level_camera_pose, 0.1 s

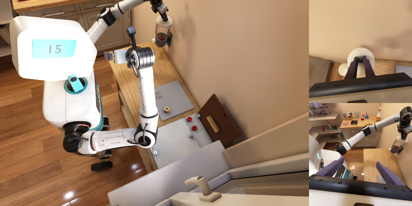R -83 616 545, -35 68 64, 93 17 33, 128. L 155 813 1062, 42 85 32, 60 0 -80, 22. Base. Camera 2012, 9 89 44, 99 -10 0
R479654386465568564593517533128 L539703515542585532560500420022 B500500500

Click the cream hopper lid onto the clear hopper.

L540710517540586531560501420000
